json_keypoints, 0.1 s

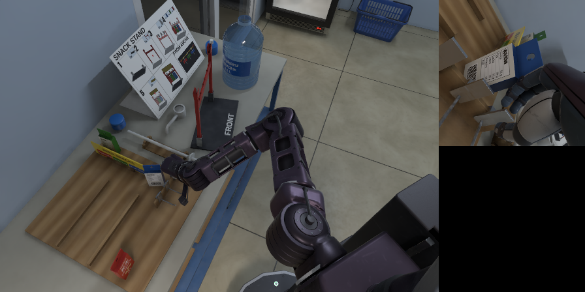R 170 -586 78, -19 -34 -92, 56 -81 18, 18, tips 12 24 105, 20 55 105, 5 55 105, -8 34 55, -18 33 50. Base. Camera 288 -69 962, -28 -50 -82, -87 49 0
{"arm": {"points": [192.5, -545.9, 188.9, 158.8, -570.6, 74.7, 180.4, -601.7, 81.6], "thumb": [12.4, 23.8, 104.6], "index": [20.2, 54.7, 105.2], "middle": [5.2, 54.9, 105.2], "ring": [-8.4, 34.2, 55.3], "little": [-18.1, 32.6, 50.1]}, "base": [0.0, 0.0, 0.000]}

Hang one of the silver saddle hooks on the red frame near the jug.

{"arm": {"points": [192.3, -545.8, 185.7, 158.5, -570.3, 71.6, 180.3, -601.5, 78.4], "thumb": [12.3, 23.8, 104.6], "ring": [-8.4, 33.8, 55.9], "little": [-17.9, 32.5, 50.1]}}
